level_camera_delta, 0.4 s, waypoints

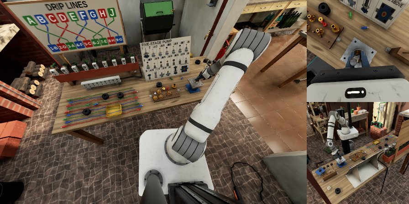R 387 652 639, -36 89 28, 62 0 79, 17. Base. Camera 788, 0 85 52, 100 0 0

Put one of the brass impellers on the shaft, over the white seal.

R500515500500500500496
